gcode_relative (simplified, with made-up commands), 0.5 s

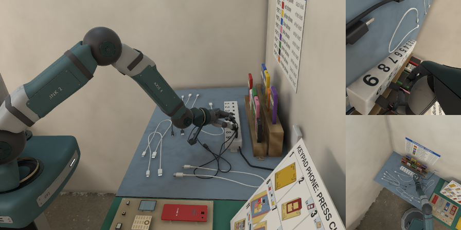R 641 436 72, 93 0 -37, -1 100 -3, 8, tips 18 30 107, 18 63 108, 7 43 74. Base. Camera 601 -485 606, -19 87 -46, 98 16 -11

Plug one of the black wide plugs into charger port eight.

G91 G1 X0.0 Y0.0 Z0.0 A0.0 B0.0 C0.0 S0.2
M100 (thumb) -0.9 4.8 0.1
M100 (index) 0.7 -9.7 0.1
